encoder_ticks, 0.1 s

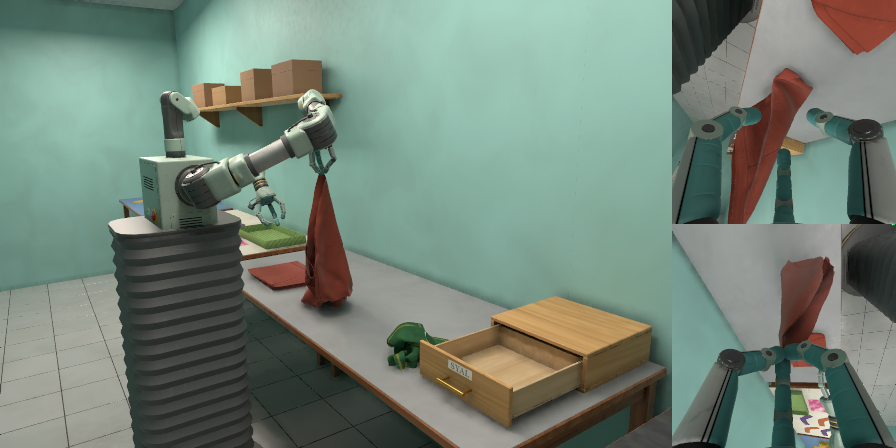R joints 117 30 -85 96 -112 115 75, 506 -105 531, 22 13 -97, -70 71 -7, 0, tips 0 -7 142, 8 3 142, -6 2 142. L joints 72 64 -69 114 -99 80 83, 456 215 310, 10 -56 -82, 52 73 -44, 60, tips 0 38 146, 33 -19 147, -33 -19 147. Torso joints 495. Base. Camera -366 -1632 691, 51 84 -20, 85 -52 -3
3384,2393,1081,3139,775,3359,2903,0,0,-7,142,8,3,142,-6,2,142,2865,2775,1265,3342,918,2962,2987,60,0,38,146,33,-19,147,-33,-19,147,495,0,0,2048

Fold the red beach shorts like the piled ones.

3385,2393,1082,3139,776,3359,2903,26,0,14,127,-21,-12,116,22,-13,116,2864,2775,1266,3343,918,2962,2988,60,0,38,147,33,-19,147,-34,-19,147,495,0,0,2048
